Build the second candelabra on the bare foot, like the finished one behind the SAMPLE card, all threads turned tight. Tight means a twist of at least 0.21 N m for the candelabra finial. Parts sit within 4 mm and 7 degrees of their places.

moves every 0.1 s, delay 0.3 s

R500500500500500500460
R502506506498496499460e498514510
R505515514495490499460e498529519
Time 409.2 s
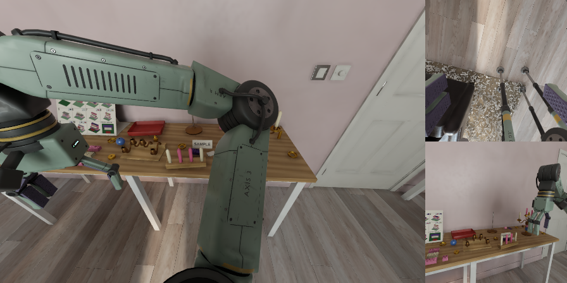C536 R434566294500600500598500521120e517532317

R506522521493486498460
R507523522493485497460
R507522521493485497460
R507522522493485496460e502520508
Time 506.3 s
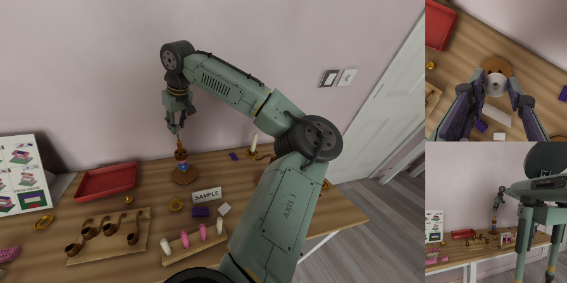C536 R466570369479595523574500567032e548547309

R500520500
R500525500
R500520500
R500512500
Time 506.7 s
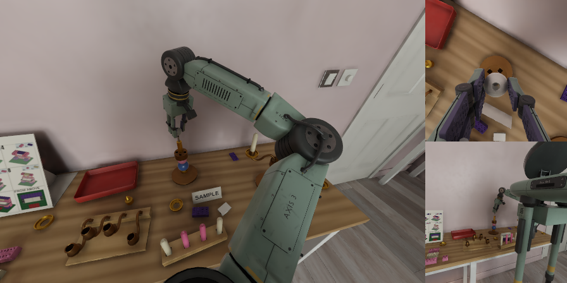C536 R466576369480595522574500567032e550550309

R500505500
Re501498498
hold
hold
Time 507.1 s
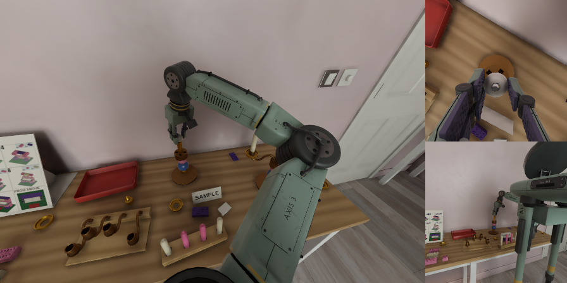C536 R466582369480595522574500567031e551553310

R500500500500500500520
hold
hold
hold
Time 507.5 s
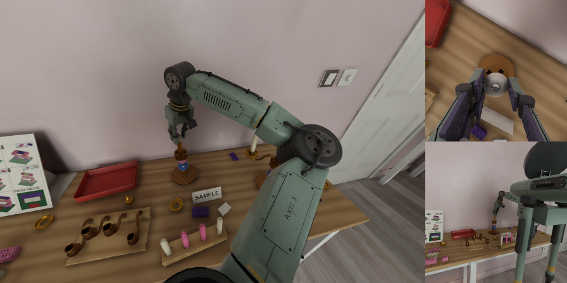C536 R466582369480595522574500567031e551552309

hold
hold
hold
hold
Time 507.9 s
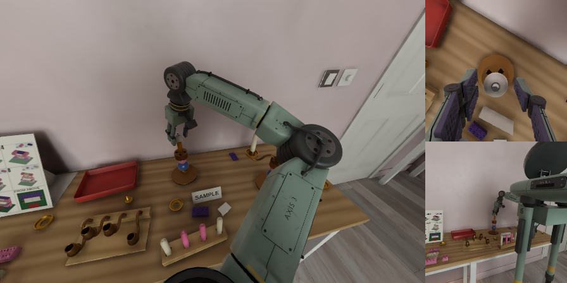C536 R466582369480595522574500567052e551552309

R500481500
R498463499500499500503
R489455492499495499500e482476502
R479460485498490498500e476476505
R469469479497486497500e472480509
R462483475497484496500e470487512
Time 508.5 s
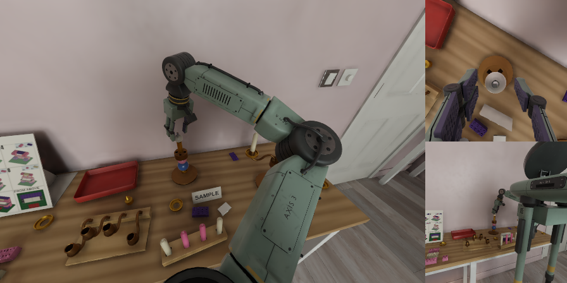C536 R466574368479595522573500568053e549549310

R461507474497483496500e475498514
R464527476497483496500
R468540479498482496500
R472543481498482495500e485517516
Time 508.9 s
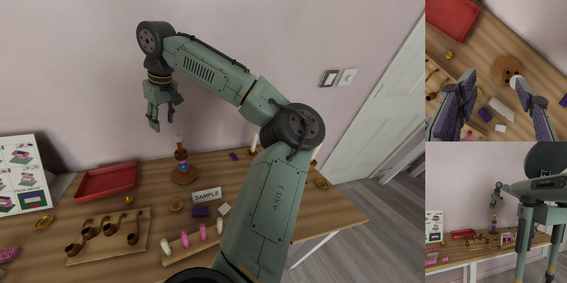C536 R454561360480597515560500580055e538541313

R473545481498483495500e483517516
R473545481498483495500e481517516
R473546481499482496500e479517515
R473545482499483496500e477517514
